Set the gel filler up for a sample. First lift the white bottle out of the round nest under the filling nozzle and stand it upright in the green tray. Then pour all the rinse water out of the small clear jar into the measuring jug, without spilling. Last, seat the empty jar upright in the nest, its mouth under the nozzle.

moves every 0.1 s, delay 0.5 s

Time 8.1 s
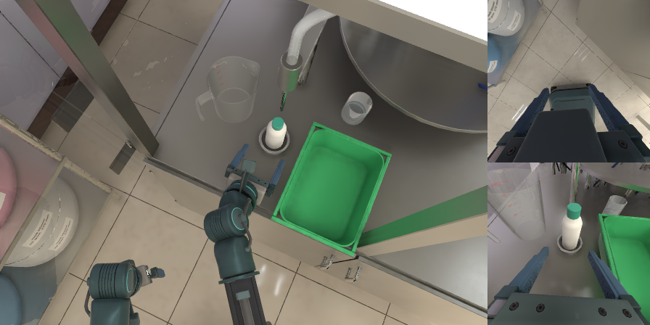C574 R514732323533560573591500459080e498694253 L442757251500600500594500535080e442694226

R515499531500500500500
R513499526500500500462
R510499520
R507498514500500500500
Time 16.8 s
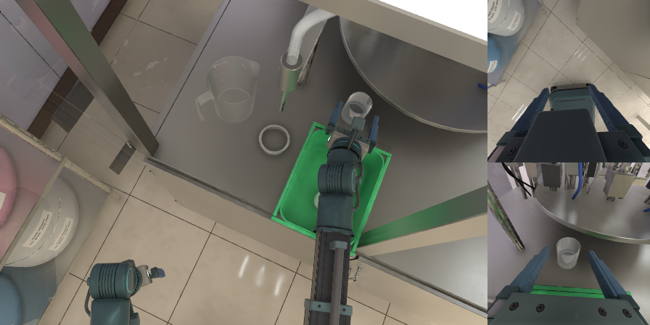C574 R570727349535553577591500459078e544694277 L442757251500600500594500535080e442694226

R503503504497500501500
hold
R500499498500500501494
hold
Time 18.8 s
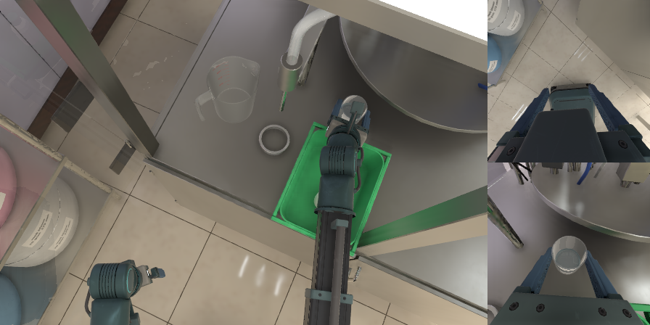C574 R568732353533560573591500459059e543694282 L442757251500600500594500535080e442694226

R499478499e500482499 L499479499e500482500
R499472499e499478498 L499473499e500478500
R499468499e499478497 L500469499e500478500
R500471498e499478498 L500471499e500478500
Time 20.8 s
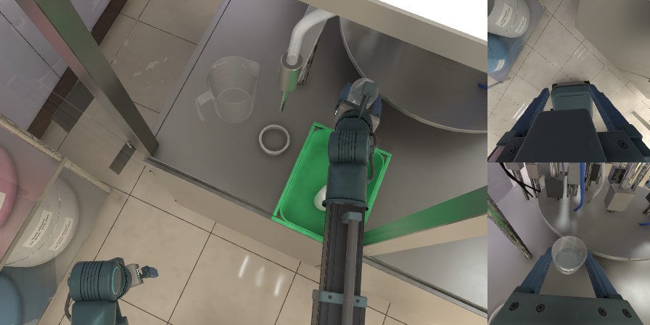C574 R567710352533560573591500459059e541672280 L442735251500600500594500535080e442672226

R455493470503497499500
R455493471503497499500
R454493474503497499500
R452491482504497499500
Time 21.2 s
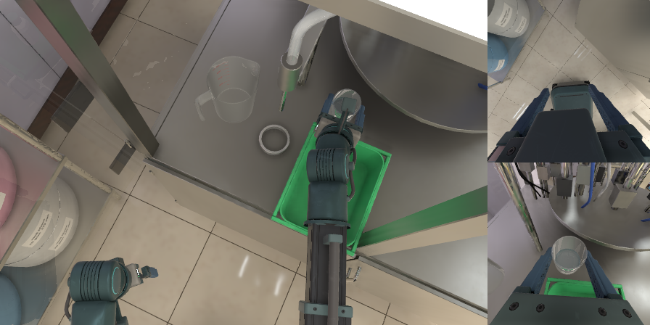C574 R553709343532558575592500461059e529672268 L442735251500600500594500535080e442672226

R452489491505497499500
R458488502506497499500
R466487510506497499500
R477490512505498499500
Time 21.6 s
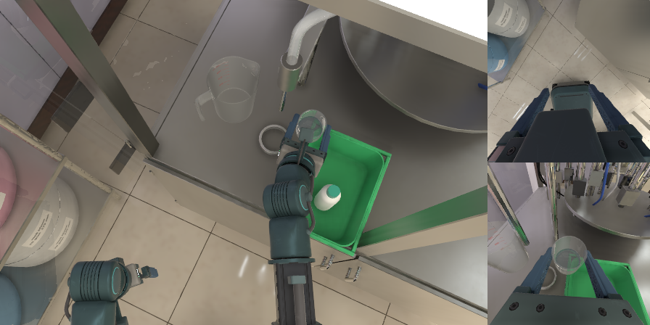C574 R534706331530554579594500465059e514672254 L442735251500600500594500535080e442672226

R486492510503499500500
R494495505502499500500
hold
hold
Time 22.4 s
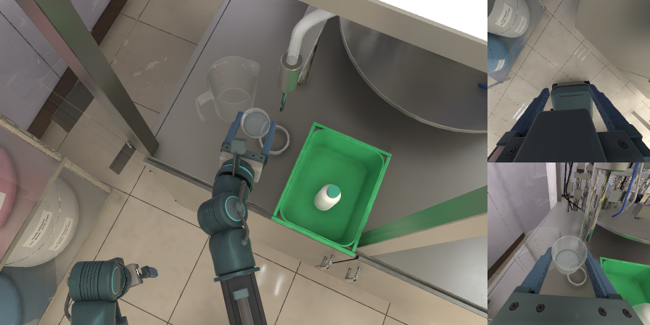C574 R509700333526544586596501471059e498672254 L442735251500600500594500535080e442672226

hold
R496497504501500500500
R491494511503500501500
R486491520505500502500
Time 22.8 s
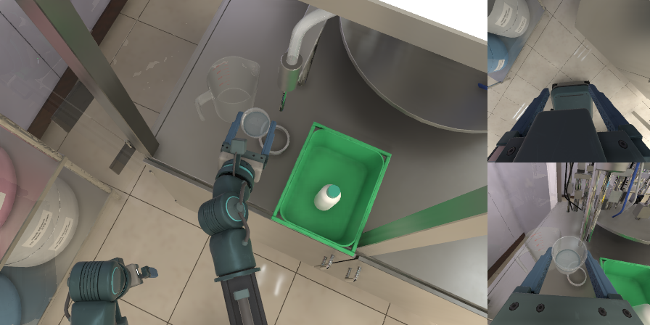C574 R509700333526544586596501471059e498672254 L442735251500600500594500535080e442672226

R483488529506499503500
R481487539507500505500
R480489546507501509500
R480492550507502514500
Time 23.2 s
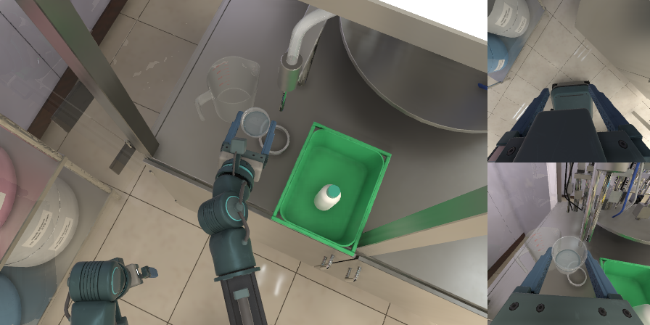C574 R508700334526543587596502471059e497672256 L442735251500600500594500535080e442672226

R481496549506504518500
R483499543504505521500
R485500535504506523500
R489500522504508524500
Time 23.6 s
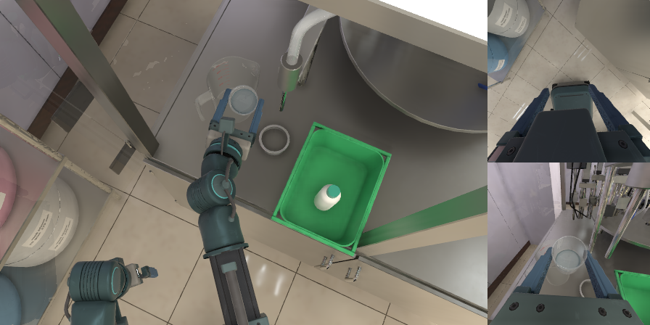C574 R500696349523537590595511471059e491672270 L442735251500600500594500535080e442672226

R492500509504509524500
R494500500504509524500
R496500497503509523500
R498501497502508521500
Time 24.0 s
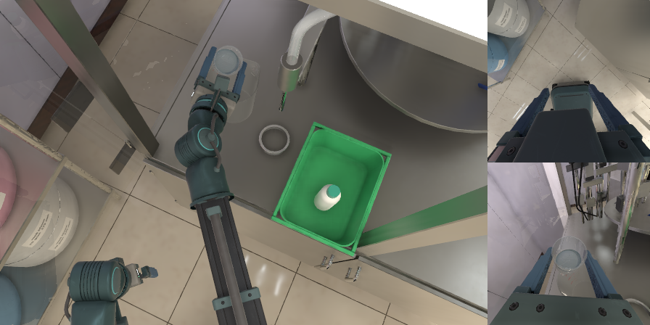C574 R492695370519536591586539467059e486672289 L442735251500600500594500535080e442672226

R500502497502508519500
R501502498501508518500
R500501498501507516500
R501500498502506515500
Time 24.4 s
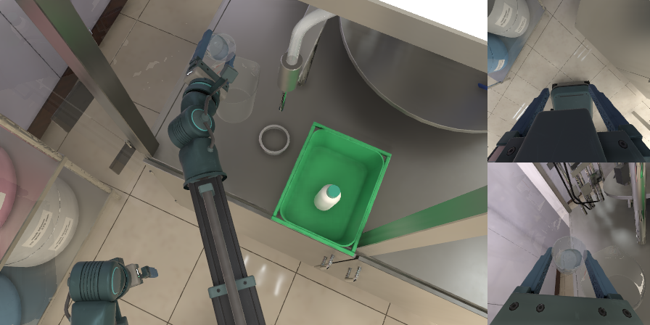C574 R489696374517537591561569460059e483672292 L442735251500600500594500535080e442672226

R501500497502506514500
R502500497502506514500
R502499498502506514500
R502498498502507513500
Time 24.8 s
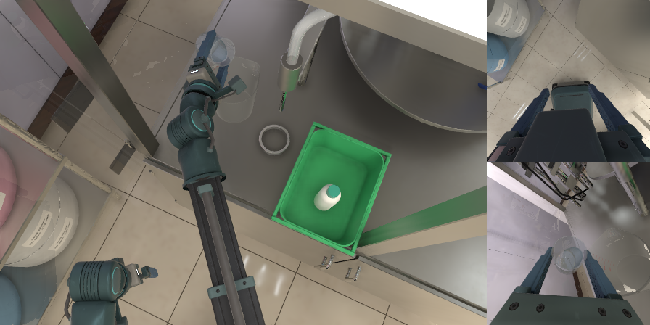C574 R489698374517540590533584456059e483672292 L442735251500600500594500535080e442672226

R502498498503507513500
R502498497503506514500
R503497497503506514500
R503497497503506514500
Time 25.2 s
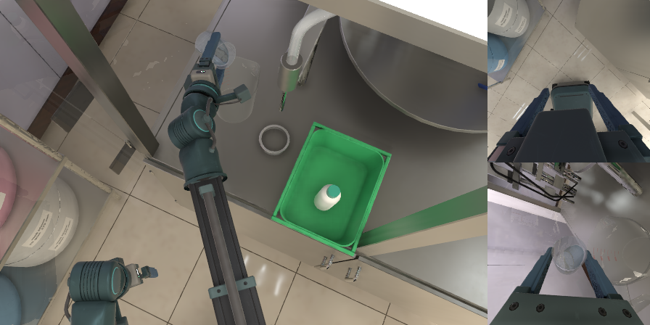C574 R489699373517541590510590457059e485672292 L442735251500600500594500535080e442672226

R503497497503506514500
R503496497503507513500
R503496497504507513500
R503495497504506514500
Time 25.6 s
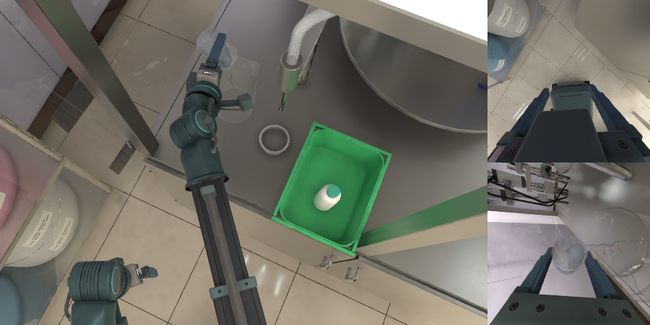C574 R490699372517541589487591460059e485672291 L442735251500600500594500535080e442672226

R504495497504506515500
R503495497505507516500
R503494497505508517500
R504492496506508519500
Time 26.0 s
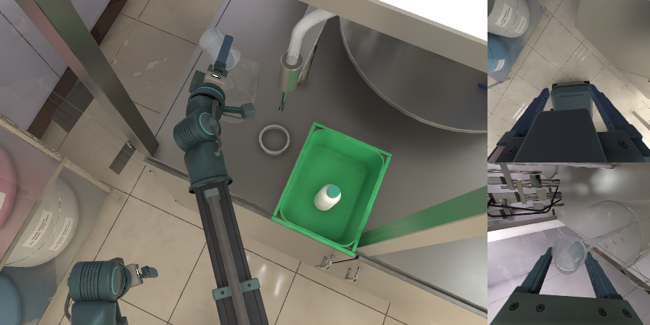C574 R492698372518541590464588467059e486672290 L442735251500600500594500535080e442672226

R504491496507508519500
R503491496507507518500
R503492497506506516500
R503493497505505512500
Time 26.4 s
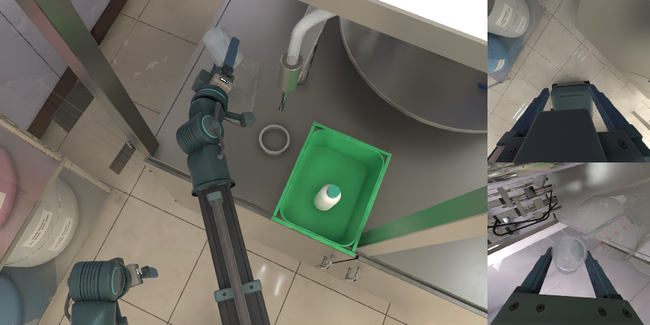C574 R493697371517539591442578478059e488672289 L442735251500600500594500535080e442672226

R501494498503503508500
R500496498502501504500
hold
hold
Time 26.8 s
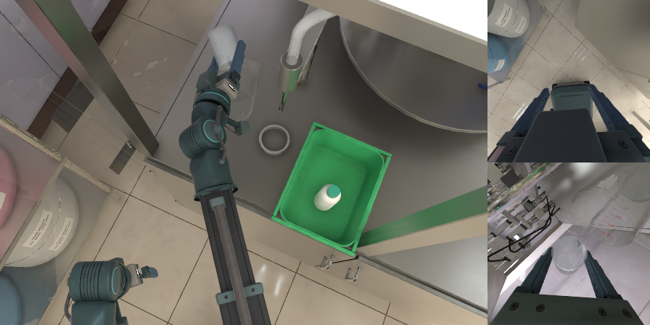C574 R495694370517534592420560493059e489672286 L442735251500600500594500535080e442672226

hold
hold
hold
hold
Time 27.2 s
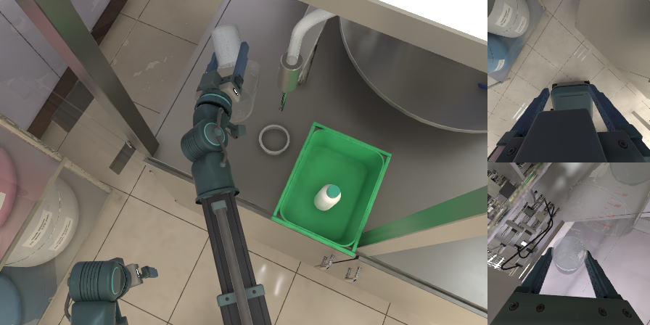C574 R495693369518532593414552498059e489672286 L442735251500600500594500535080e442672226

hold
hold
hold
hold
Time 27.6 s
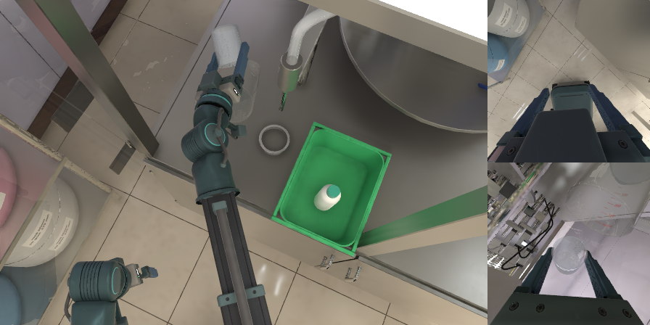C574 R495693369518532593414552498059e489672286 L442735251500600500594500535080e442672226

hold
R499499500499499496500
R498501500497497492500
R497503501495495487500
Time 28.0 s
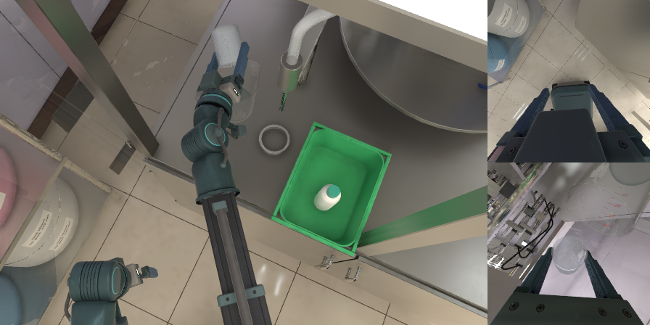C574 R495693369518532593414552498059e489672286 L442735251500600500594500535080e442672226

R497504502494493481500
R496505502492491476500
R494506502491489474500
R494505503492488473500
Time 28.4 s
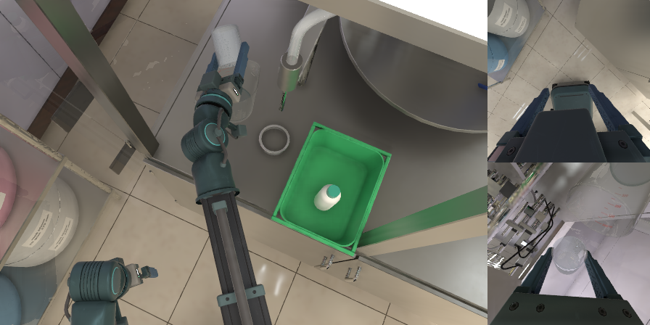C574 R495693369518533593417555496059e489672286 L442735251500600500594500535080e442672226

R494504503492488472500
R494503502493487472500
R493501502493487472500
R494499502494487472500
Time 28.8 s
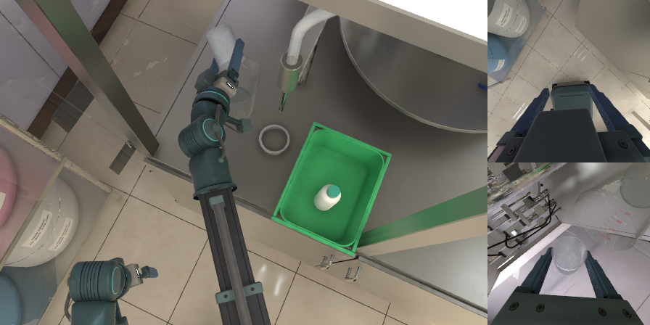C574 R493696371518537591438576481059e487672289 L442735251500600500594500535080e442672226

R495497502495487471500
R499494499497487471500
R501492496498487471500
R505490491499488471500
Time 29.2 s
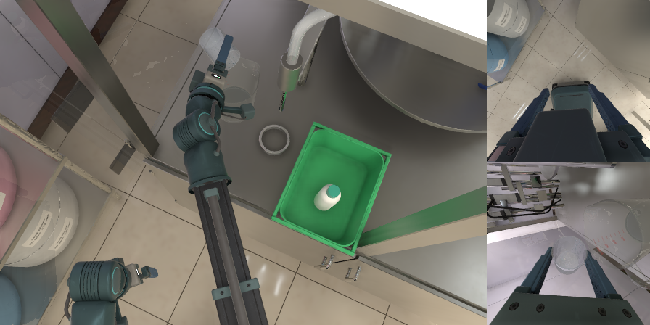C574 R491699372517541590480590462059e485672291 L442735251500600500594500535080e442672226

R508489485499490471500
R514490472498492471500
R518492459497493470500
R522497451494494471500
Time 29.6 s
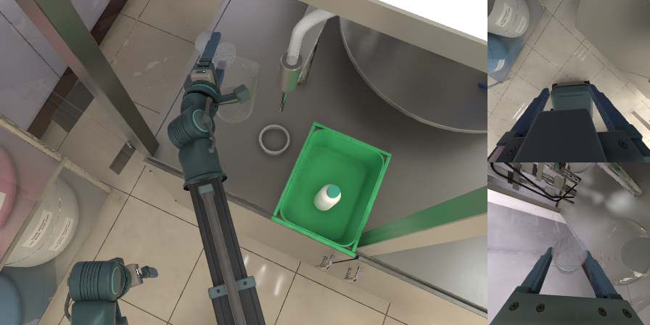C574 R489698373517540590528586457059e484672291 L442735251500600500594500535080e442672226

R523503448491494473500
R525512449486494475500
R525521454482494478500
R526532467477494484500
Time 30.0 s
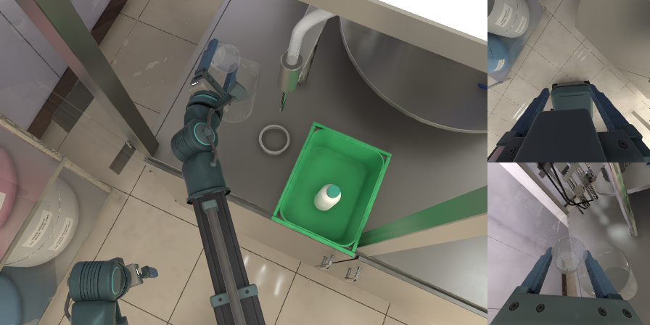C574 R494695364521535591568563461059e487672279 L442735251500600500594500535080e442672226

R526538483475495491500
R528533499479497497500
R528524509485500501500
R522515510490501502500
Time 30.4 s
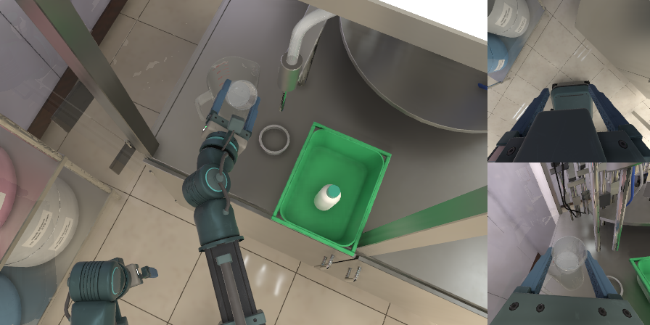C574 R504698342527541587589524462059e494672261 L442735251500600500594500535080e442672226

R514507507495501501500
R507501503
R503499501
R501499500500500500500
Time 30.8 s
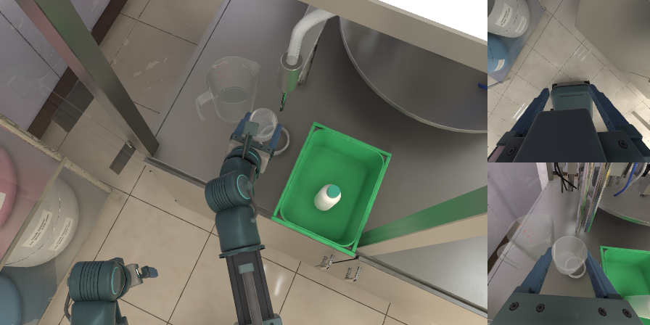C574 R516713337527564572593501463059e504672268 L442735251500600500594500535080e442672226

hold
hold
hold
hold
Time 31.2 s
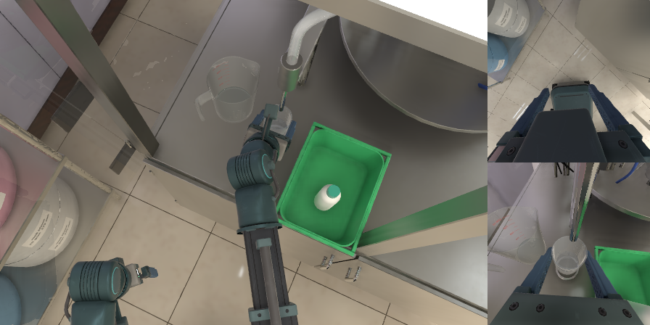C574 R522716340527569567593500462059e507672272 L442735251500600500594500535080e442672226

R500501499e499503500 L500502499e500503500
R500508499e499510500 L500508499e500510500
R500516499e500517500 L500516499e500517500
R500522499e500521502 L500523499e500521500
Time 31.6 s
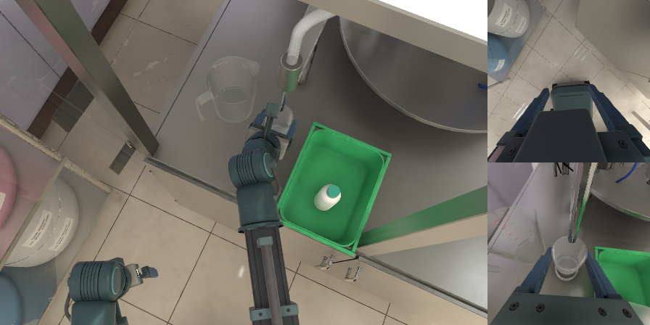C574 R522716340527570566593500462059e507672273 L442735251500600500594500535080e442672226

R500526499e500522503 L500527499e500522500
R500526499e500522503 L500527499e499522500
R500524499e500522502 L499526499e499522500
R500523499e500522501 L499527499e499522500
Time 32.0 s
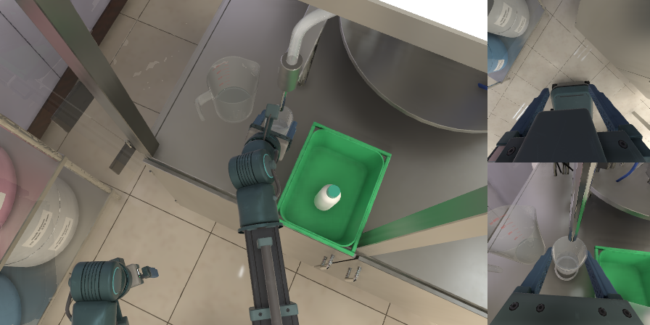C574 R522719340527570567593500462059e507676273 L442738251500600500594500535080e442676226

R500521499e499521500 L500524500e500521500
R500515499e498520497 L500518500e500520500
Re498510498 L500509499
R499500498
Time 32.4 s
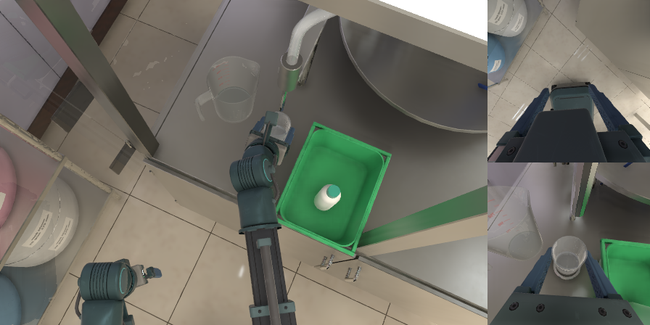C574 R522730340527571565593500462059e508687273 L442748251500600500594500535080e442687226

hold
hold
R500500499
hold
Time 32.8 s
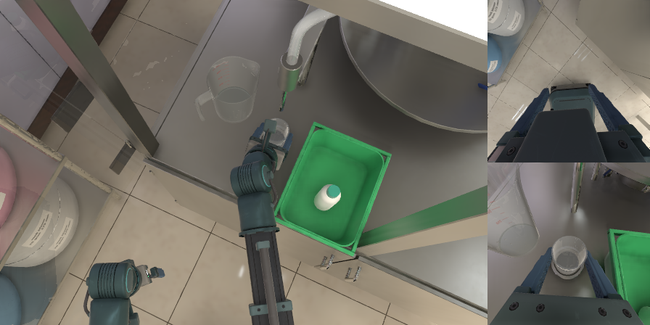C574 R522738340528569567593500462059e507694272 L442757251500600500594500535080e442694226

hold
R500500499500500501513
hold
hold
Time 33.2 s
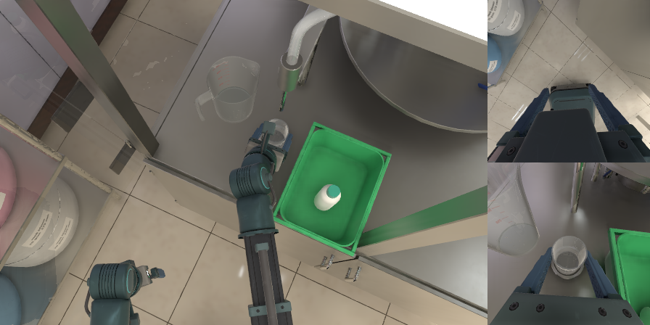C574 R522738340527569567593500462059e507694272 L442757251500600500594500535080e442694226

hold
hold
hold
R500498499500500500508
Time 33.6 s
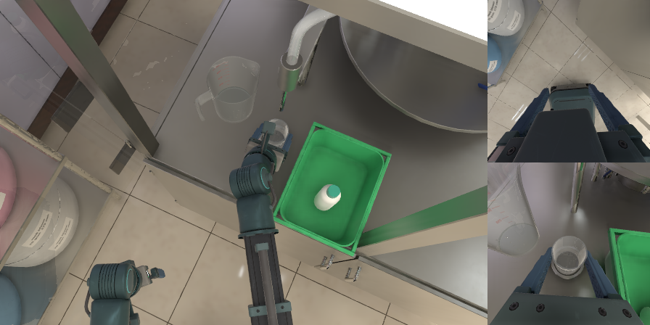C574 R522738340527569567593500463059e507694272 L442757251500600500594500535080e442694226

R498496495501500499500
R496493490503500499500
R493489482505500498500
R491486475507500497500
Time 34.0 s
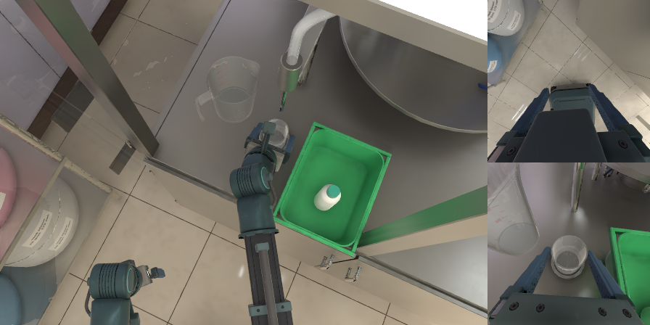C574 R522738340527569567593500462072e507694272 L442757251500600500594500535080e442694226

R488482468509500497500
R486480465510501496500
R487481466509501496500
R488483469508500497500
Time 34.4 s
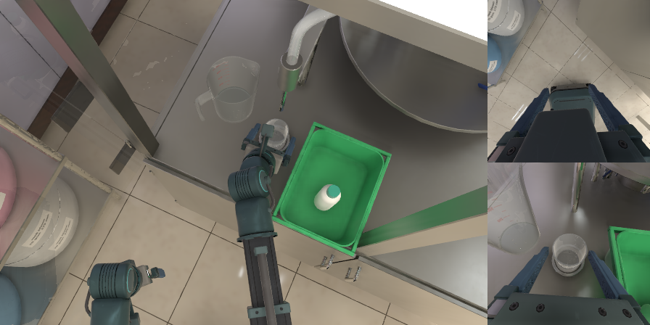C574 R521737337528567569593500462080e506694267 L442757251500600500594500535080e442694226

R491487476506500498500
R494491484504500498500
R497495492
hold
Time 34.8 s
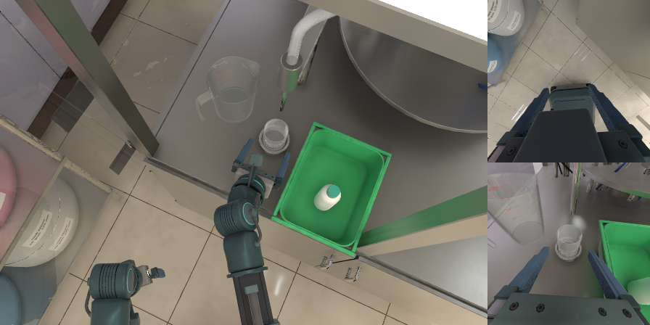C574 R515730323532556577592500462080e500694248 L442757251500600500594500535080e442694226

hold
hold
hold
hold
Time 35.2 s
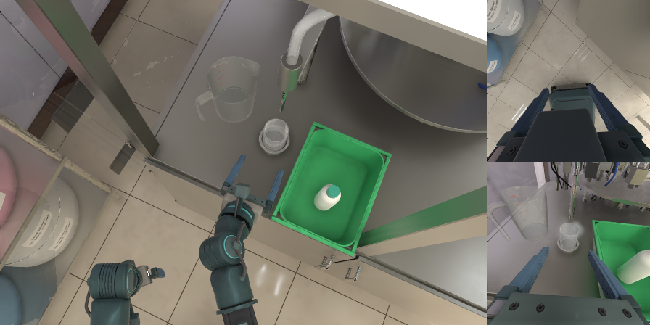C574 R512725314533549581592500462080e497694239 L442757251500600500594500535080e442694226

hold
R500498499
hold
hold
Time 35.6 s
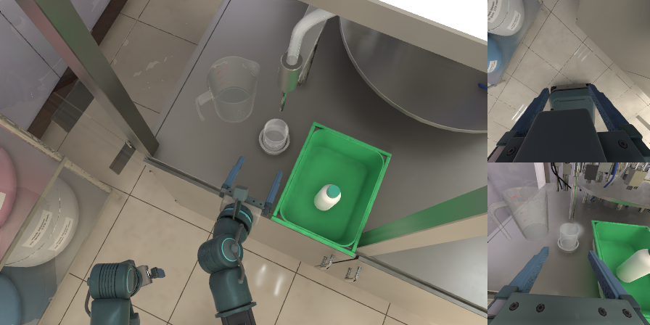C574 R511725314533549581592500462080e497694239 L442757251500600500594500535080e442694226

hold
hold
hold
hold
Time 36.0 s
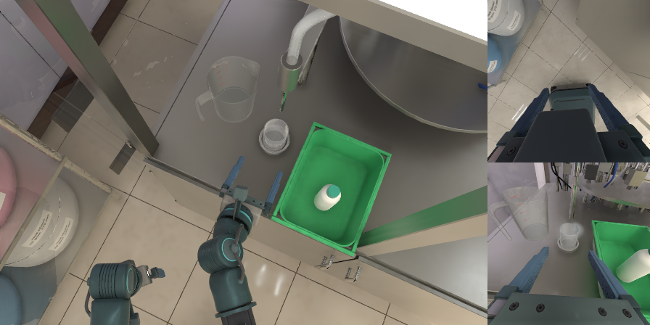C574 R511725314533549581592500462080e497694239 L442757251500600500594500535080e442694226

hold
hold
hold
hold
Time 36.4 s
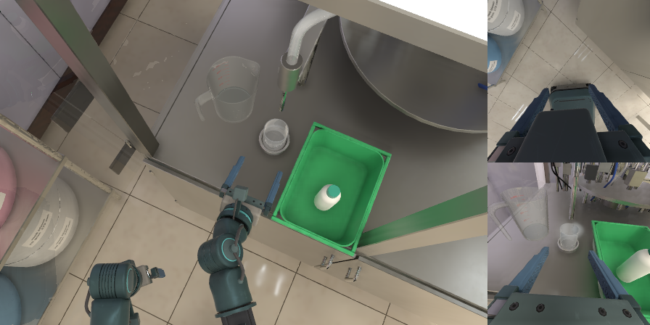C574 R511725314533549581592500462080e497694239 L442757251500600500594500535080e442694226

hold
hold
hold
hold
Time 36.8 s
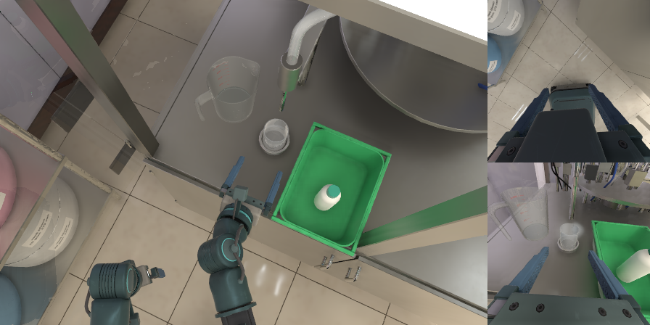C574 R511725314533549581592500462080e497694239 L442757251500600500594500535080e442694226

done
